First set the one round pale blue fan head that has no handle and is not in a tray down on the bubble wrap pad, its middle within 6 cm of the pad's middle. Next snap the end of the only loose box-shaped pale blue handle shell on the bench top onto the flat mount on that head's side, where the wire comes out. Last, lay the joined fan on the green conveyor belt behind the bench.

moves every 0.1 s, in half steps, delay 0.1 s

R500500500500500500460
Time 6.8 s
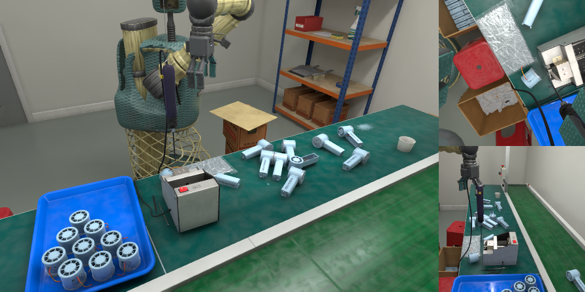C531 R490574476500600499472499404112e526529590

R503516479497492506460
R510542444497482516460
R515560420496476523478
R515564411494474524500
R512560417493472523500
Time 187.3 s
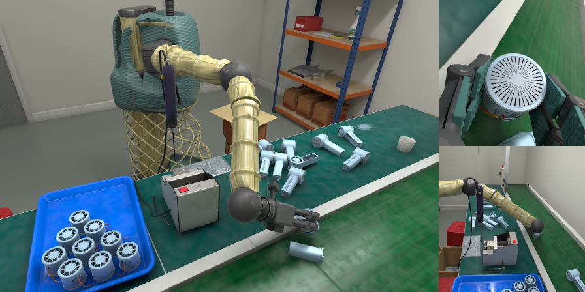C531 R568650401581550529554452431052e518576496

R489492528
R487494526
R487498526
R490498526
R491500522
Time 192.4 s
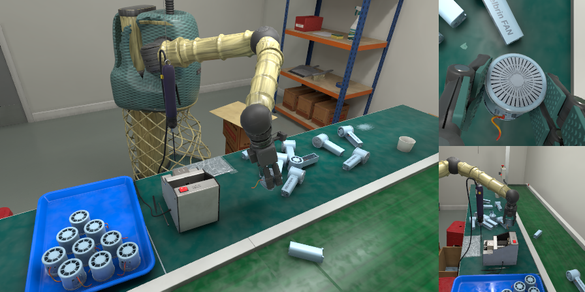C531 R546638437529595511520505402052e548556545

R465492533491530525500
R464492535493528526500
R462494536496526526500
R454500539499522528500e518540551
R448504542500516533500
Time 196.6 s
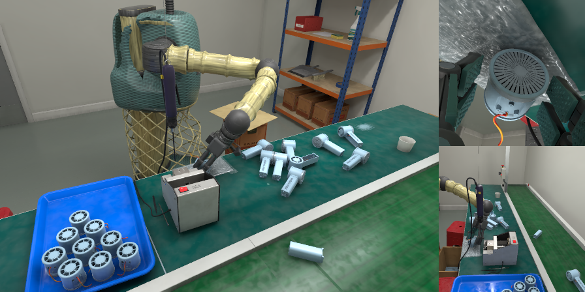C531 R491655476453587513463494407068e559594580

R492492503491498465500
R493490505490498467500
R493490505490498467500
R495490503490498467500
R495492503491498474500e493464478
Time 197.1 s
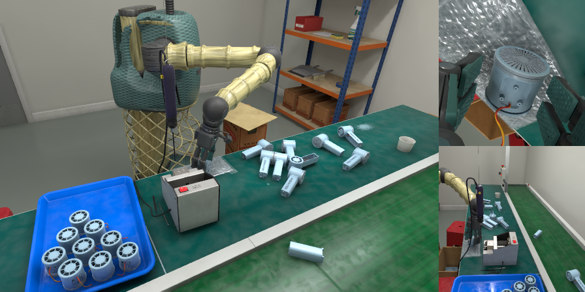C531 R489653477483598505464498407068e559578576

R496496502495498482500
R499498501498500490500
hold
hold
hold
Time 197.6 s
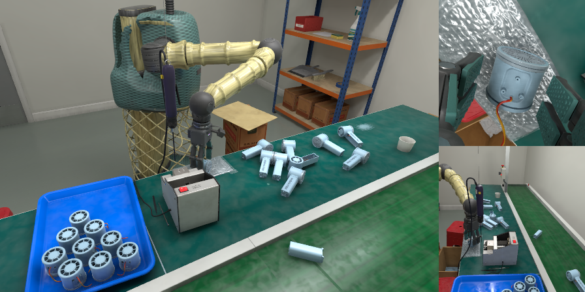C531 R488652478498600500464500407068e558572572

hold
hold
R500500500
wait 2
R499500501
hold
R500498500
R499488499
R499476499
R499474499500502500500
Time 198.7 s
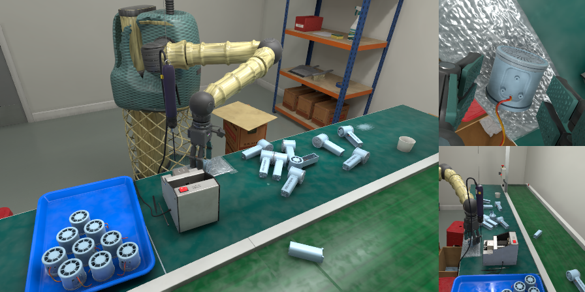C531 R488652477498600500464500407068e558571572

R500478500
hold
hold
hold
R500498500500500500482
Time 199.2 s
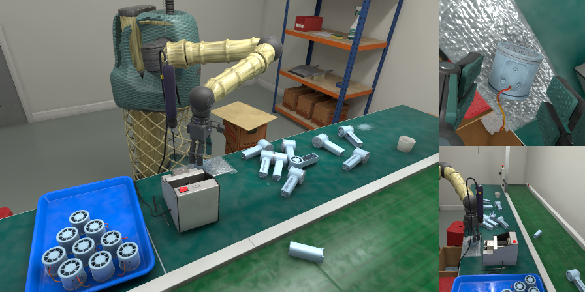C531 R488647477498600501464500407068e558569572

hold
hold
hold
R500500500500500500478
hold
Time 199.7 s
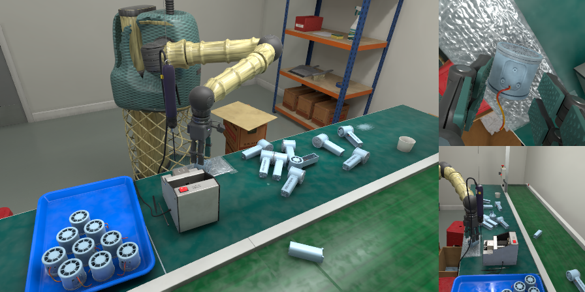C531 R488647477498600501464500407047e557568572

hold
hold
R499500501
R499504501
R500506500
R501504501
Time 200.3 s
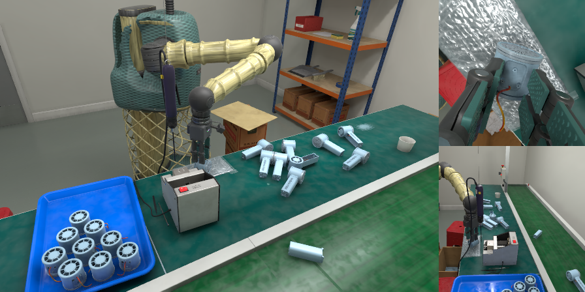C531 R488648477498600501464500407028e558569572

R501502501
hold
hold
R499502501
hold
hold
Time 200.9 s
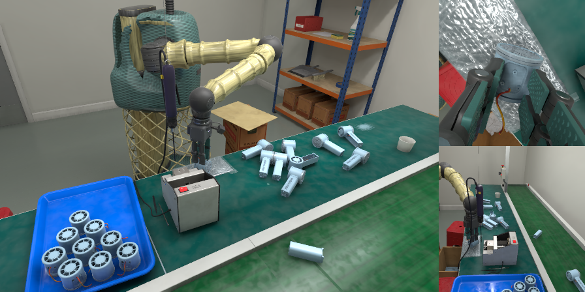C531 R488649477498600501464500407028e558569572

R500498500500500500496
hold
R500496500
hold
hold
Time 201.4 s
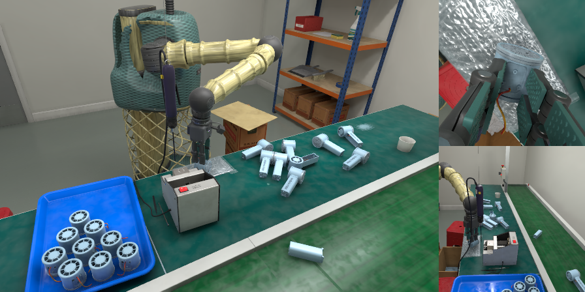C531 R488648477498600501464500407024e558569572

R500500500499500499496
hold
R499498501500500500500
R500498503500500500496
hold
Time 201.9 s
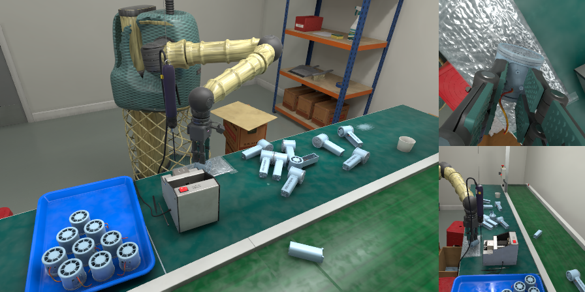C531 R488648477498600500464500407020e557569572

R500500500
R500500500500500500496
hold
hold
R500500500
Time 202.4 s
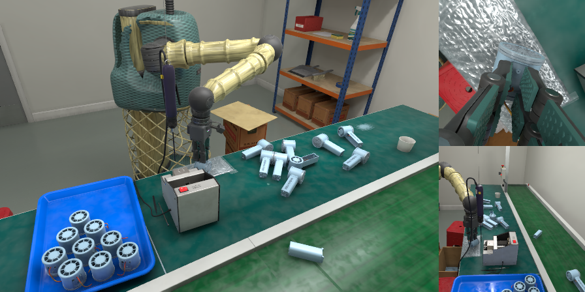C531 R488648477498600500464499407012e558569572

hold
hold
hold
R500502500
hold
R500502500500500500497
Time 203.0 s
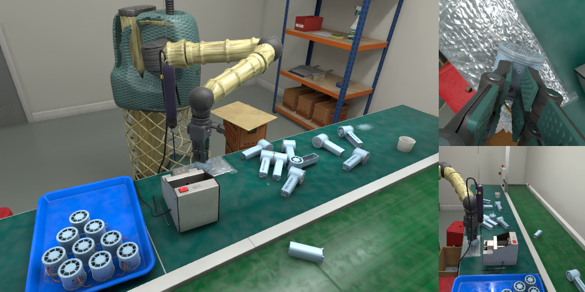C531 R488648477498600500464499407012e558569572

R501502501500500500505
hold
hold
hold
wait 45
R499502501500500500497
